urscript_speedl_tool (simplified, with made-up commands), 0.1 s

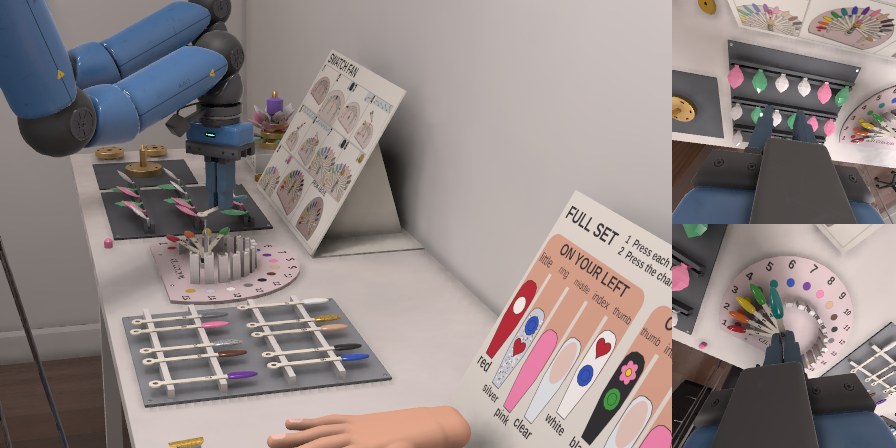R -171 496 1661, 0 100 -1, 88 0 -48, 7. L -214 460 1963, 1 100 0, 27 0 -96, 31. Base. Camera 594, 0 31 95, 100 -1 0

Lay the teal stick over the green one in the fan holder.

right: speedl(in_tool([0.010, -0.006, 0.006, 0.03, 0.06, -0.06]), a=5)
right: rq_move(255)
left: speedl(in_tool([0.000, 0.000, 0.000, 0.00, 0.00, 0.00]), a=5)
left: rq_move(171)
set_base([0.000, 0.000, 0.00])
